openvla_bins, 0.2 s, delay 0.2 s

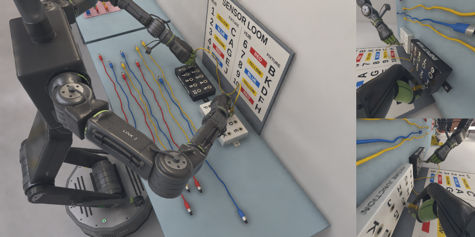R 206 -33 1063, 73 9 68, -42 -73 55, 2, tips 18 34 124, 16 58 126, 7 45 64, -10 43 57, -22 41 52. L 67 -267 1244, 64 12 75, -42 -77 48, 2, tips 18 -35 124, 16 -59 126, 7 -44 65, -10 -43 57, -21 -41 52. Base. Camera 896, 0 -61 -79

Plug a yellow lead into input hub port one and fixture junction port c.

128 128 128 128 128 128 1 128 128 128 128 128 128 128 128 128 128 128 128 128 128 128 128 128 128 128 128 128 1 128 126 128 128 129 128 128 128 128 128 128 128 128 128 128 128 128 128
